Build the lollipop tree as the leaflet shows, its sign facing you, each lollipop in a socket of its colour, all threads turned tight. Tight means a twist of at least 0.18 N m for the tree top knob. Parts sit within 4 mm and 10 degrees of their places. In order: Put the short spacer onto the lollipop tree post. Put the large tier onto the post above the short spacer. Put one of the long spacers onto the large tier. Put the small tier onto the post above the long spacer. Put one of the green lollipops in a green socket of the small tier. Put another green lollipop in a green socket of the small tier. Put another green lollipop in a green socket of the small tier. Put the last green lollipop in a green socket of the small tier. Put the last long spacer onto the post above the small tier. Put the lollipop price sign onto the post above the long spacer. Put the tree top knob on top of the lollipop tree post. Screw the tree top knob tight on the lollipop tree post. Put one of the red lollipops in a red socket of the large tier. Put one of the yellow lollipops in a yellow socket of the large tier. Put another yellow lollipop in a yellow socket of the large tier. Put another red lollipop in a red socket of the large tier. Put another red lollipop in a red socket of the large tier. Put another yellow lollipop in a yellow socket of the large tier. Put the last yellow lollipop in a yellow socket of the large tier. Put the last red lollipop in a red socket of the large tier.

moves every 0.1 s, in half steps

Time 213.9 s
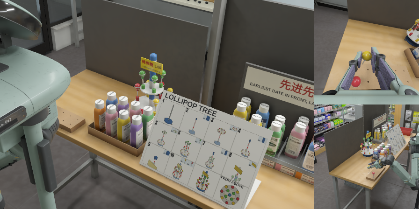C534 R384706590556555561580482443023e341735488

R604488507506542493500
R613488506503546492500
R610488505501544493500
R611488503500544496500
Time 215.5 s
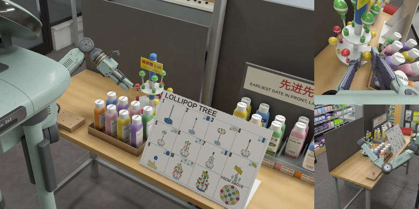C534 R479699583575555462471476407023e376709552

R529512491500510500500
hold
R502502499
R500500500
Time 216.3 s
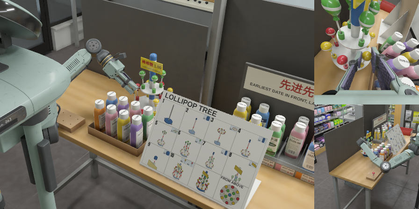C534 R482701582572556459467475409023e379709553

R501518502
R500520500
R500520500
R499516498
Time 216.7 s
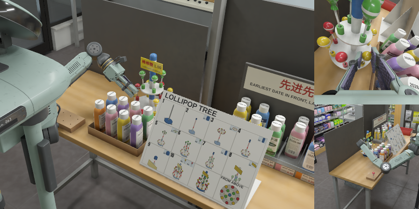C534 R482706582572556458467474409023e379711552

R500510500
hold
R500500500
hold
R500500500500500500510
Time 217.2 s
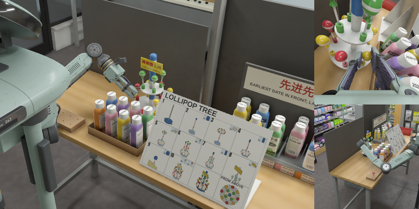C534 R482706582572556458467474409023e379712552

R500500500500500500507
hold
hold
hold
hold
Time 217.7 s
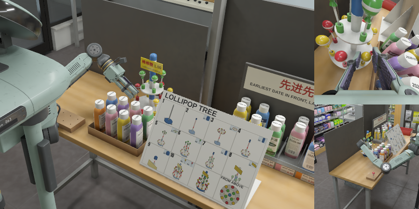C534 R482706582572556458467474409031e379712552

R481492512
R459484521501500502500
R431482528506504510500
R410486528511508522500
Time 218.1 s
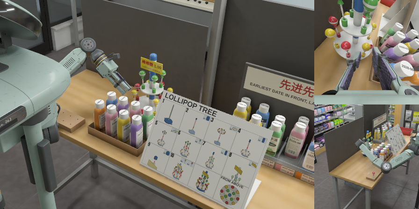C534 R471703587568561459467475409031e376708552

R395488523516510530500e456428503
R388494517521514535500e440400496
R385496510525518535500e428384482
R387498503526520533500e430380470
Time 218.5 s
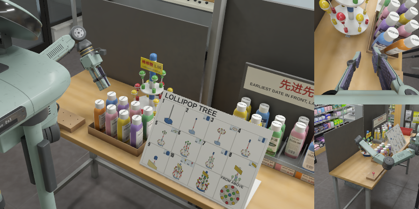C534 R447702590546581464462482409031e364689551

R384500497530522531500e427382454
R387502492529524529500e439404449
R388502489528530527500e448414446
R387504487526534528500e451418438
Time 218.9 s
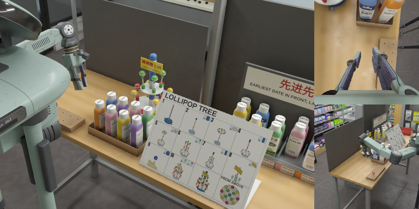C534 R422703588521595478447492416031e349666539

R388504485523536530500e460428438
R388506485521540530500e463450441
R389506487521540530500
R389506487522538532500
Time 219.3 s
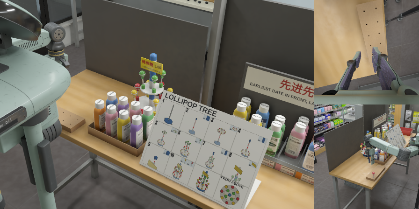C534 R397704585494600492426491433031e340655526

R393504487522536532500
R396504488523534530500
R416504491521528524500
R439506492516520517500
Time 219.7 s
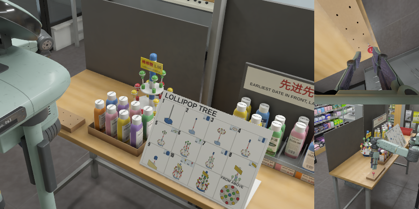C534 R376705582475596512415484450031e332653510

R464516497508512510500
R486526497503504503500
R497518499
hold
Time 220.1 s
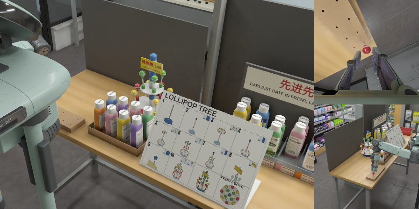C534 R373709582473595515414483452031e329655505

R500500500
hold
R498504501
R496514501499500496500
R494524500500500494500
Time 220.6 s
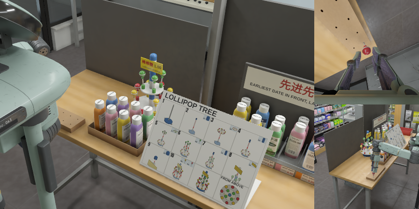C534 R372711582475596515414484452031e329656505

R494530500
R496528500499500498500
R497522499
R497510499500500500487
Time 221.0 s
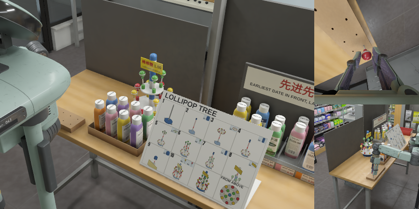C534 R371716582476596514413485452030e328659504

hold
R500498500
hold
hold
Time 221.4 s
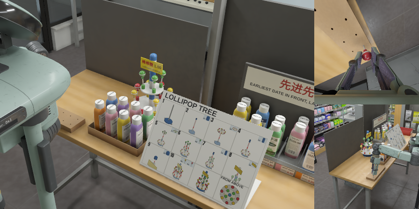C534 R371716582476596515413485452024e327659504

hold
R500478500500500500492
R500456500
R502450499
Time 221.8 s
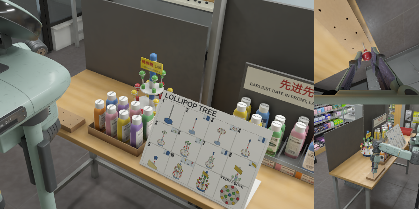C534 R371710582476596515413486452023e328657504

R506458500
R529470501502504499500
R553480504503510501500
R580484506503514503500
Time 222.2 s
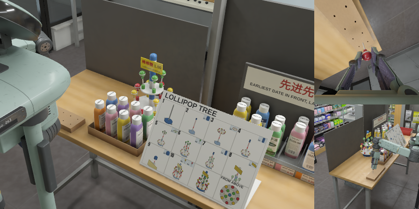C534 R380704582476596517411486456023e330653506

R600480507503516503500
R608476506503518503500
R608476506503518501500
R607476504503518501500
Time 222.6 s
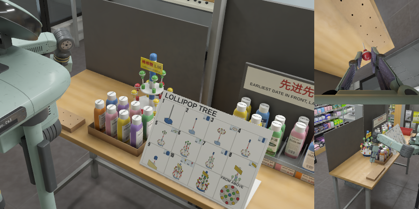C534 R403699583476595522407484468023e340647520

R605476503503516503500
R606472500503518501500
R609470497503520501500
R606472496501520502500
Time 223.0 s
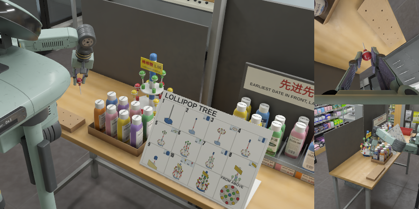C534 R427693583478594527403483481023e354641533

R604474497501522502500
R605476494500524500500
R608482491499526498500
R609490486500524500500
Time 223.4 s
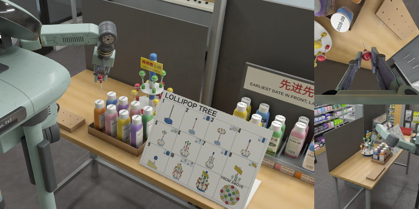C534 R450688582482594530402482499023e371637544

R607496483500522500500
R607506476498522501500
R606516470498522501500
R602524465498520501500
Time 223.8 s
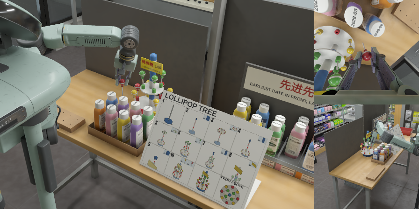C534 R474690576486594532403480515023e390636551

R595528462500518500500
R586532461501516502500
R574532464499512503500
R549528476498508501500
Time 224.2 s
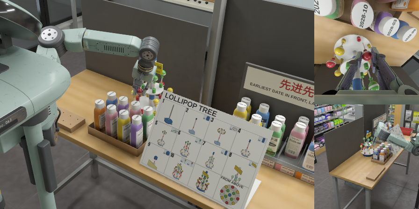C534 R492697568487594532406478525023e408638555

R523522487
R507512495499502498500
hold
hold
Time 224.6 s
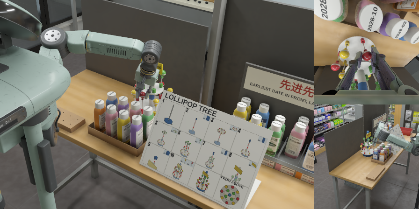C534 R493699567488594532406479526023e411640555

hold
R499508498501500504500
R501514497502500506500
R502518499
